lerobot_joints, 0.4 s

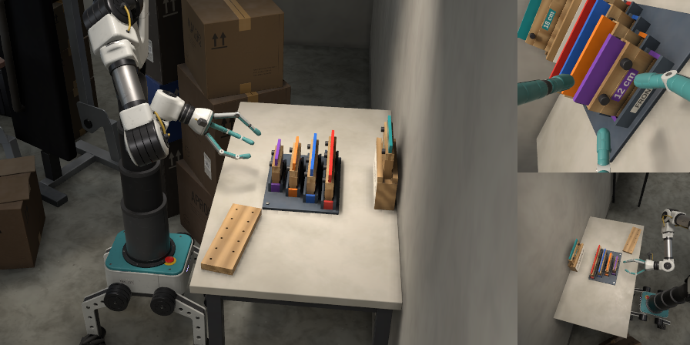R joints 39 50 -118 130 -46 -93 -69, 407 -132 136, 91 1 -42, -42 0 -91, 71, tips 0 -42 199, 37 21 199, -36 20 200. Torso joints 519. Base. Camera 673 -2068 1381, -10 82 -57, 99 13 0
{"j1.pos": 39.4, "j2.pos": 49.9, "j3.pos": -117.9, "j4.pos": 129.9, "j5.pos": -45.6, "j6.pos": -93.2, "j7.pos": -68.8, "grip.pos": 40, "thumb_x.pos": 0.0, "thumb_y.pos": -41.5, "thumb_z.pos": 199.4, "index_x.pos": 36.8, "index_y.pos": 21.3, "index_z.pos": 199.3, "middle_x.pos": -35.6, "middle_y.pos": 20.4, "middle_z.pos": 199.7, "t1.pos": 519.4, "forward.pos": 0.0, "left.pos": 0.0, "turn_left.pos": 0.0}

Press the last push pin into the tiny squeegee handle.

{"j1.pos": 39.6, "j2.pos": 50.7, "j3.pos": -118.1, "j4.pos": 131.2, "j5.pos": -45.1, "j6.pos": -93.3, "j7.pos": -69.2, "grip.pos": 40, "thumb_x.pos": 0.0, "thumb_y.pos": -41.9, "thumb_z.pos": 199.5, "index_x.pos": 36.4, "index_y.pos": 21.0, "index_z.pos": 199.3, "middle_x.pos": -35.5, "middle_y.pos": 20.5, "middle_z.pos": 199.8, "t1.pos": 519.5, "forward.pos": -0.2, "left.pos": 0.1, "turn_left.pos": 0.0}
